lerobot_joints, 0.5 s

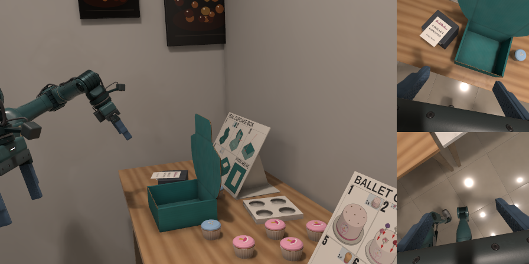R joints 110 61 -80 129 104 -101 70, 354 -221 292, 21 0 -98, 0 -100 0, 110. L joints 136 76 -114 124 84 -92 69, 418 363 298, 44 19 -88, 42 -91 1, 110. Torso joints 376. Base. Camera 721 -856 557, -4 98 -21, 100 3 -5
{"right_j1.pos": 109.7, "right_j2.pos": 60.6, "right_j3.pos": -79.6, "right_j4.pos": 129.0, "right_j5.pos": 103.8, "right_j6.pos": -101.0, "right_j7.pos": 69.9, "right_grip.pos": 100, "left_j1.pos": 136.5, "left_j2.pos": 76.5, "left_j3.pos": -113.7, "left_j4.pos": 124.2, "left_j5.pos": 83.9, "left_j6.pos": -92.3, "left_j7.pos": 69.1, "left_grip.pos": 100, "t1.pos": 375.5, "forward.pos": 0.0, "left.pos": 0.0, "turn_left.pos": 0.0}

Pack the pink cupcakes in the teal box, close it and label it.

{"right_j1.pos": 109.7, "right_j2.pos": 60.5, "right_j3.pos": -79.6, "right_j4.pos": 128.9, "right_j5.pos": 103.8, "right_j6.pos": -101.1, "right_j7.pos": 70.0, "right_grip.pos": 100, "left_j1.pos": 136.5, "left_j2.pos": 76.5, "left_j3.pos": -113.7, "left_j4.pos": 124.1, "left_j5.pos": 83.9, "left_j6.pos": -92.2, "left_j7.pos": 69.0, "left_grip.pos": 100, "t1.pos": 375.5, "forward.pos": 62.0, "left.pos": 16.8, "turn_left.pos": 12.5}
